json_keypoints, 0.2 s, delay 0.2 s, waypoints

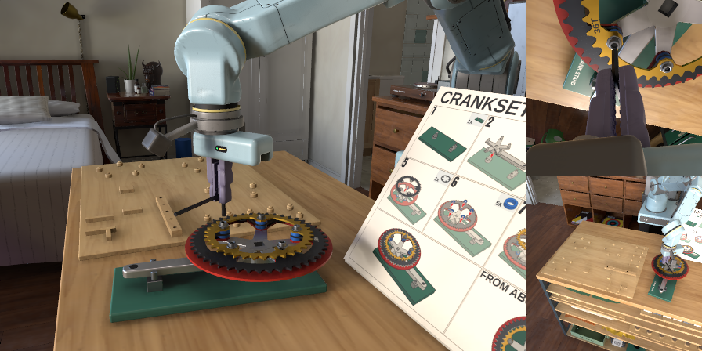R 670 149 957, -1 0 -100, -56 83 1, 4. Base. Camera 822 714 1156, -34 -89 -29, -93 35 1
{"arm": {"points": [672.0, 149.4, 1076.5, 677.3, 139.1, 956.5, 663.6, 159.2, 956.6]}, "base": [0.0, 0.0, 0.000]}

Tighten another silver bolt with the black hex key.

{"arm": {"points": [668.8, 155.6, 1076.5, 678.0, 152.6, 956.5, 658.3, 156.1, 956.6]}, "base": [0.0, -0.6, 0.000]}
